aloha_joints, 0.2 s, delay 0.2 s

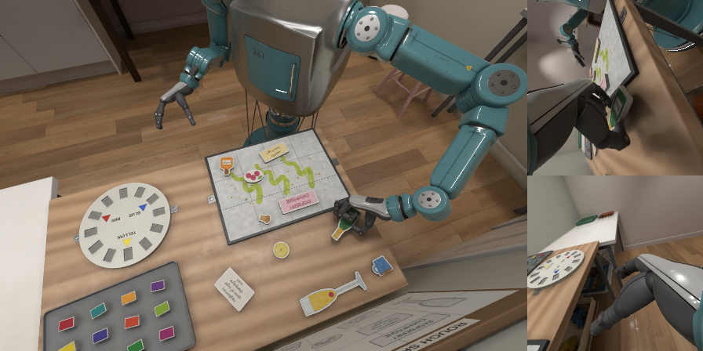R joints -7 15 -15 144 -17 -70 98, 445 -191 44, 62 51 -59, 58 -81 -9, 96, tips 15 -12 123, 21 106 124, 4 106 125. L joints 50 90 -64 92 145 -52 -141, 447 437 17, 55 -10 -83, 18 98 0, 20, tips 16 -22 107, 17 -71 108, 6 -44 67. Torso joints 228. Base. Camera 734 329 676, -40 -23 -89, -53 84 2
[0.864, 1.562, -1.113, 1.611, 2.528, -0.907, -2.462, 0.21, 0.016, -0.022, 0.107, 0.017, -0.071, 0.108, 0.006, -0.044, 0.067, -0.117, 0.266, -0.268, 2.513, -0.289, -1.222, 1.712, 1.00, 0.015, -0.012, 0.123, 0.021, 0.106, 0.124, 0.004, 0.106, 0.125, 0.228, 0.000, 0.000, 0.000]

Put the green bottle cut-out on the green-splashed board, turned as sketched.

[0.869, 1.617, -1.074, 1.851, 2.360, -0.641, -2.077, 0.18, 0.016, -0.024, 0.106, 0.017, -0.066, 0.107, 0.006, -0.044, 0.067, -0.116, 0.266, -0.268, 2.512, -0.289, -1.222, 1.712, 1.00, 0.015, -0.012, 0.123, 0.021, 0.106, 0.124, 0.004, 0.106, 0.125, 0.228, 0.000, 0.000, 0.000]
